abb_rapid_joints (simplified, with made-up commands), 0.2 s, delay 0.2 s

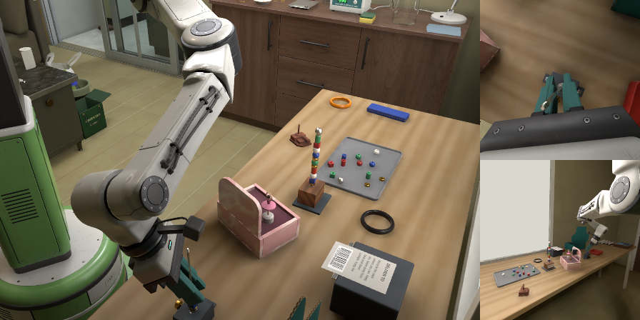R joints 85 85 105 52 -69 -87 64, 185 -616 848, 44 -21 -87, -43 -90 0, 15. Torso joints 394. Base. Camera 60 -1052 1413, 36 75 -56, 90 -43 0
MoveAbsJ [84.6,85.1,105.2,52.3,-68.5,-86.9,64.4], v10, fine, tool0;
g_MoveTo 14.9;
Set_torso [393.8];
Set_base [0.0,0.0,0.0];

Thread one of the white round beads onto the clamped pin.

MoveAbsJ [84.7,84.7,105.2,52.1,-68.2,-86.5,64.4], v10, fine, tool0;
g_MoveTo 29.9;
